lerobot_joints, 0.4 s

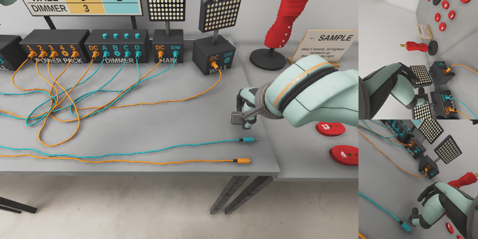R joints 88 69 -57 133 94 -110 118, 502 -153 875, 0 0 -100, 100 1 0, 11, tips 14 23 90, 15 56 92, 5 36 63. L joints 133 29 -79 67 98 -83 33, 657 -75 1070, 45 35 -82, -62 78 0, 8, tips 15 -25 91, 15 -54 91, 5 -37 62. Torso joints 113. Base. Head 0 34. Camera 243 -4 1204, 61 0 -79, 0 -100 0
{"right_j1.pos": 88.3, "right_j2.pos": 69.2, "right_j3.pos": -56.8, "right_j4.pos": 133.4, "right_j5.pos": 93.9, "right_j6.pos": -109.7, "right_j7.pos": 117.7, "right_grip.pos": 13, "right_thumb_x.pos": 14.2, "right_thumb_y.pos": 22.9, "right_thumb_z.pos": 90.1, "right_index_x.pos": 14.5, "right_index_y.pos": 55.8, "right_index_z.pos": 91.5, "right_middle_x.pos": 5.4, "right_middle_y.pos": 36.2, "right_middle_z.pos": 62.8, "left_j1.pos": 133.3, "left_j2.pos": 29.1, "left_j3.pos": -78.9, "left_j4.pos": 67.1, "left_j5.pos": 98.2, "left_j6.pos": -83.3, "left_j7.pos": 33.2, "left_grip.pos": 10, "left_thumb_x.pos": 14.6, "left_thumb_y.pos": -24.8, "left_thumb_z.pos": 90.6, "left_index_x.pos": 14.6, "left_index_y.pos": -54.5, "left_index_z.pos": 91.3, "left_middle_x.pos": 5.2, "left_middle_y.pos": -36.7, "left_middle_z.pos": 62.1, "t1.pos": 113.5, "forward.pos": 0.0, "left.pos": 0.0, "turn_left.pos": 0.0, "pan.pos": -0.1, "tilt.pos": 33.9}

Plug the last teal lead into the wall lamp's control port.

{"right_j1.pos": 88.6, "right_j2.pos": 68.8, "right_j3.pos": -57.0, "right_j4.pos": 133.2, "right_j5.pos": 94.0, "right_j6.pos": -110.0, "right_j7.pos": 118.0, "right_grip.pos": 13, "right_thumb_x.pos": 14.2, "right_thumb_y.pos": 22.7, "right_thumb_z.pos": 90.1, "right_index_x.pos": 14.3, "right_index_y.pos": 55.1, "right_index_z.pos": 91.4, "right_middle_x.pos": 5.4, "right_middle_y.pos": 36.6, "right_middle_z.pos": 63.0, "left_j1.pos": 133.1, "left_j2.pos": 29.4, "left_j3.pos": -78.8, "left_j4.pos": 67.3, "left_j5.pos": 98.2, "left_j6.pos": -83.1, "left_j7.pos": 33.2, "left_grip.pos": 11, "left_thumb_x.pos": 14.7, "left_thumb_y.pos": -24.5, "left_thumb_z.pos": 90.8, "left_index_x.pos": 14.5, "left_index_y.pos": -54.6, "left_index_z.pos": 91.3, "left_middle_x.pos": 5.1, "left_middle_y.pos": -36.6, "left_middle_z.pos": 62.1, "t1.pos": 113.5, "forward.pos": -18.6, "left.pos": -43.1, "turn_left.pos": 0.1, "pan.pos": -0.3, "tilt.pos": 33.8}
